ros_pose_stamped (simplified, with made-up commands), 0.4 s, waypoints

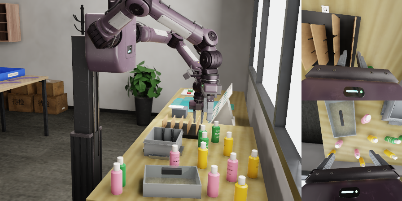R 542 -299 294, 0 0 -100, -19 98 0, 110. L 451 322 76, 0 0 -100, 100 2 0, 30. Base. Camera 621 -1544 624, -23 95 -23, 97 24 2
right_pose: {position: {x: 0.5424, y: -0.2993, z: 0.2940}, orientation: {x: 0.096, y: -0.995, z: -0.001, w: 0.000}}
right_gripper: {position: 0.1100}
left_pose: {position: {x: 0.4511, y: 0.3225, z: 0.0763}, orientation: {x: -0.701, y: -0.713, z: -0.001, w: 0.001}}
left_gripper: {position: 0.0300}
base: {forward: 0.0000, left: 0.0000, turn_left: 0.000}

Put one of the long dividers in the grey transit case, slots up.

right_pose: {position: {x: 0.5418, y: -0.2990, z: 0.2943}, orientation: {x: 0.096, y: -0.995, z: -0.001, w: 0.000}}
left_pose: {position: {x: 0.4509, y: 0.3232, z: 0.0714}, orientation: {x: -0.701, y: -0.713, z: -0.001, w: 0.001}}
left_gripper: {position: 0.0000}
base: {forward: -0.0001, left: -0.0002, turn_left: 0.000}
